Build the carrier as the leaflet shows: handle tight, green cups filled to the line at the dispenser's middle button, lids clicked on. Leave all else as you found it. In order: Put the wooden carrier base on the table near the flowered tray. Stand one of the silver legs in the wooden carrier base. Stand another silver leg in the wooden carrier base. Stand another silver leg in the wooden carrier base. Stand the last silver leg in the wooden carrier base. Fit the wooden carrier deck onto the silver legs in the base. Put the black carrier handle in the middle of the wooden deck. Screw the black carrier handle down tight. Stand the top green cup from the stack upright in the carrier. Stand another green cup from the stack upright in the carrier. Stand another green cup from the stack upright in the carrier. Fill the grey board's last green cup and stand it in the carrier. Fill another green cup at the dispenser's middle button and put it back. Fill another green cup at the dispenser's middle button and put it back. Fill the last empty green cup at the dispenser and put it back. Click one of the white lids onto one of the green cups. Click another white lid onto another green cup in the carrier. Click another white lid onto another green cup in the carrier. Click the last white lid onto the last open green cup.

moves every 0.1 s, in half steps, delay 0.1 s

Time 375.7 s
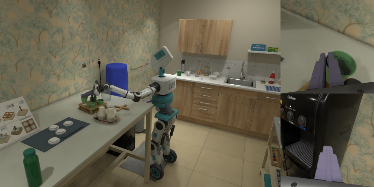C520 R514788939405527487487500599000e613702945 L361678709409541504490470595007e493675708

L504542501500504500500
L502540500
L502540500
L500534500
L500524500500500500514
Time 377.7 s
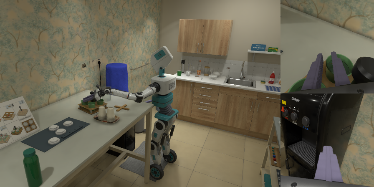C520 R520785937405528488487500599000e617700945 L364685708409541506493470595021e498676705

R509422518500508498500 L504440499
R494402531500510498535 L500450500500498500511
R489392537498512498500 L494454501499496506500
R487392536498512498540 L487450502497494516521
R487392536500512498523 L482430507497490528500
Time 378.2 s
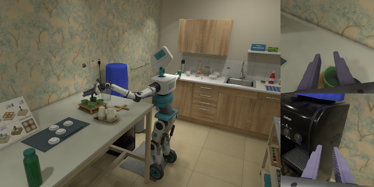C520 R521761944405530497497500600038e633686943 L364670708408538504492470595041e495675707

R489392539500514498516 L483406513496490536511
R489392539498514498500 L489382525496492544500
R489394537498512498511 L497366536497494550511
R489394539500512498500 L508362544499500553500
R489392539500514498500 L517362552501506553510
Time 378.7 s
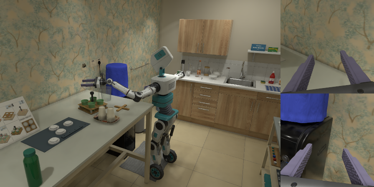C520 R518732954406533509510501600074e647677937 L362640714400501497496471596064e495674706

R489392539498514498500 L526366556501512551500
R489392539498514498500 L535372563501518549500
R491394539500512498500 L545378567502522547500
R491392537500512498500 L552384574502528545500
R489392537500514498500 L558394584498538542500
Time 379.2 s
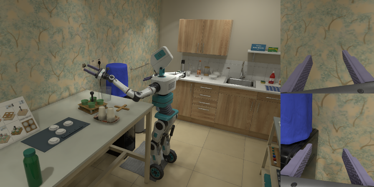C520 R515702965409536520522501598074e650675935 L371605731410457511524473593074e494674707

R489396537501514496500 L560406586495542538500
R493418527500510498500 L550434572493536525500
R496442520500506500500 L536464561492530513500
R497452516500504500500 L529480554491528504500
R496454513500504498500 L527482552491526504500
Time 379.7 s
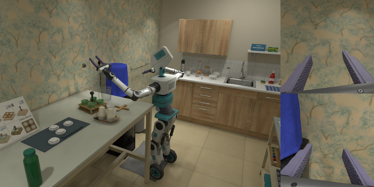C520 R513680972412538528531501595074e644675939 L384587751432439540558487580074e490673710

R494442519500506498500 L533486567487532504500
R491416525500508498500 L543498601476544496500
R491398529500510498500 L551518623466550484500
R490390531500512498500 L550542627460546474500
R489412526500510498500 L549560621455538469500
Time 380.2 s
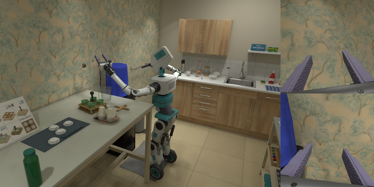C520 R511658978415540534537500593074e633672944 L396588776450455574584497555074e484671715

R484456519500506498500 L547572608451530467500
R485492516e483486503 L550580596448522464500
Re498494500 L548588584446514462500
L547588567444504463500
L544588549443496467500
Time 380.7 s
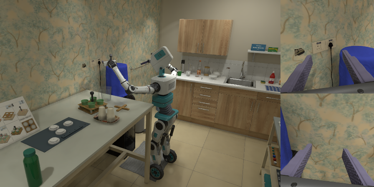C520 R508650982417541537541500591074e623668947 L409609803462510592591489539074e477663723

L539584530443486469500e493452527
L535578510444476474500
R500500500 L529562495449472480500
L521546486458470486500e502456523
L513528482467472490500
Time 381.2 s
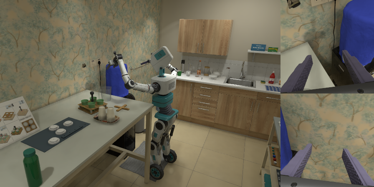C520 R508650982417540537541500591074e623668947 L418629807455561565579492561074e476651730

L509514483478480496500
L506508489488488498500
L501504494494494499500
hold
hold
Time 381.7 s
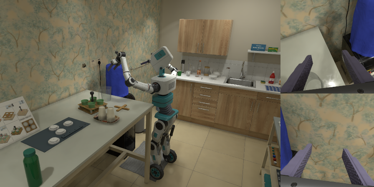C520 R508650982417540537541500591074e623668947 L420632804449571549569500572074e476645733

hold
B499500498
B496500491
B491500481
B486500471
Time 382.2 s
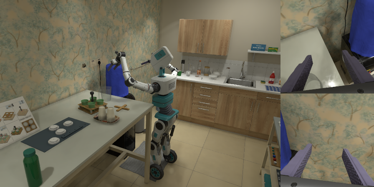C520 R512650983417541539542499591074e625668946 L420632806450571550570500571074e476645734

R506498501 L504498501 B481501461
L504498503 B476501452
B472501444
R504500499 B469502437
B467502431
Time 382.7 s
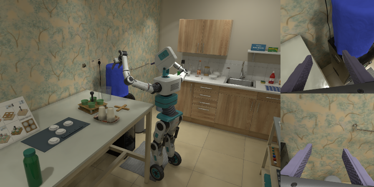C520 R552650985425540553557500582074e654668930 L431632827459571558582500558074e473645745

L500500500 B465502427
B463503424
R502500500 B462503422
B462503421
B463503422
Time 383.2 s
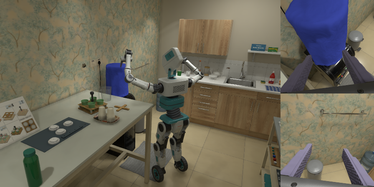C520 R617650972443540572578500562074e698668892 L455632855477571567595500532074e472645764

L500500500500502500500 B464503424
L498500500 B465502428
B467502433
B471502439
R498500502 B475501446
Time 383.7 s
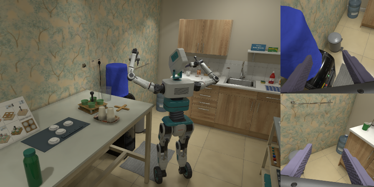C520 R672650943465540584592500539074e729668843 L485632875497571570600500504074e477645783

R495500503 L496502501 B478501455
B482501464
R498500502 L498500498 B487500474
B493500484
R495502505 L498502502
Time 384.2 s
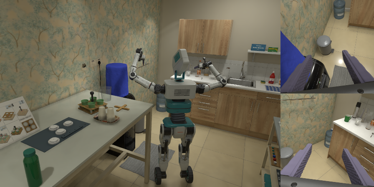C520 R697649922477540589597500525074e740668812 L502632881507571570599500490074e481645793

B497500498
B491500497
L501498496 B484500493
L501496494502498500500 B478500490
B472500487
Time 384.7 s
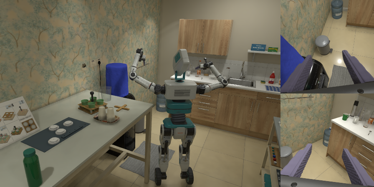C520 R699650917479541589597499523074e741668805 L504632879508571570599500488074e482645792

B466500485
B461501483
L501498496 B456501481
B451501478
R502500498 L502500498 B447501476
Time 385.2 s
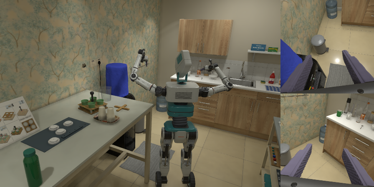C520 R710650890485540590599500517074e744668778 L512632865512571570598500483074e485645780

B443501474
B439501473
B436502472
B434502470
B431502469
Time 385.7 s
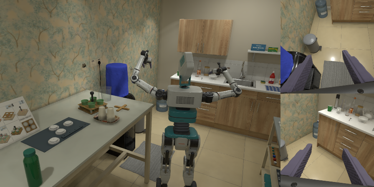C520 R724650846494540591600500507074e746668732 L525632841519571568596500472074e488645760

B429502468
B428502468
R498498498 B428502468
L500500502 B427502468
R500500500 B427502467
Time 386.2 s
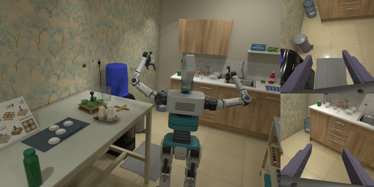C520 R733650792505540591600500494074e742668677 L535632811528571565592500461074e489645736

B428502468
B430502468
B432502469
B434502470
B437502472
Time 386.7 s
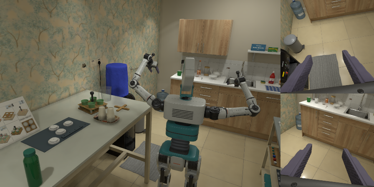C520 R737650738516540590598500482074e731668623 L542632782535571561587500450074e487645712

B440502474
B444501475
B448501477
B452501479
B457501481
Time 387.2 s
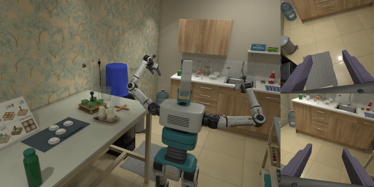C520 R734650695525540588596500473074e717668579 L545632757541570558581500442074e483645693

B463501483
R499502504 L498502502 B469500485
B474500488
B480500491
R500500502 B486500494
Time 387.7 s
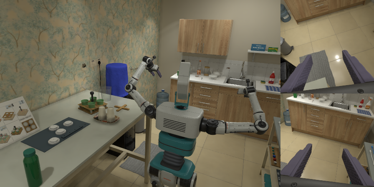C520 R731650670530540586595500467074e706668554 L545632742544570555578500437074e480646681

B492500497
hold
L502500502 B502500506
B506500514
B509500522
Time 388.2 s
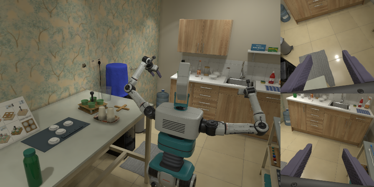C520 R729649669530540587595500468074e704668550 L544632740544570556578500438074e479646678

R499500504 L498502502 B512500529
B515501537
B518501544
B520501551
R500500502 L498500502 B523501557
